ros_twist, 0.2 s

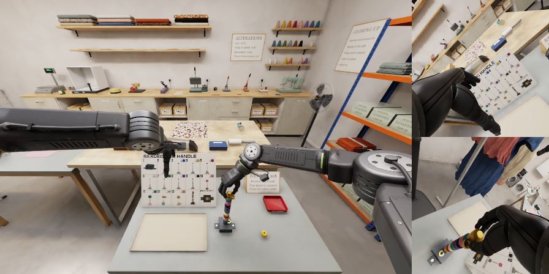R 509 -107 252, 0 -2 -100, -25 97 -2, 24, tips 13 21 105, 20 58 105, 5 57 106, -8 36 47, -18 35 43. L 502 113 424, 0 0 -100, -100 0 0, 81, tips 13 10 103, 18 -89 104, 3 -90 105, -11 -90 102, -24 -88 86. Base. Camera 145 -2 737, 86 -2 -51, -2 -100 0

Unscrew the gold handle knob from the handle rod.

right_twist: {linear: {x: -0.001, y: -0.003, z: 0.001}, angular: {x: -0.05, y: -0.02, z: -1.73}}
right_gripper: {position: 0.032}
right_thumb: {thumb_x: 0.000, thumb_y: -0.010, thumb_z: 0.000}
right_index: {index_x: 0.000, index_y: 0.008, index_z: 0.000}
right_middle: {middle_x: 0.000, middle_y: 0.019, middle_z: 0.000}
right_ring: {ring_x: 0.001, ring_y: -0.006, ring_z: 0.011}
right_little: {little_x: -0.001, little_y: -0.005, little_z: 0.016}
left_twist: {linear: {x: 0.000, y: -0.002, z: 0.000}, angular: {x: 0.00, y: 0.00, z: 0.00}}
left_gripper: {position: 0.081}
left_thumb: {thumb_x: 0.000, thumb_y: 0.000, thumb_z: 0.000}
left_index: {index_x: 0.000, index_y: 0.000, index_z: 0.000}
left_middle: {middle_x: 0.000, middle_y: 0.000, middle_z: 0.000}
left_ring: {ring_x: 0.000, ring_y: 0.000, ring_z: 0.000}
left_little: {little_x: 0.000, little_y: 0.000, little_z: 0.000}
cmd_vel: {linear: {x: 0.000, y: 0.000}, angular: {z: 0.00}}
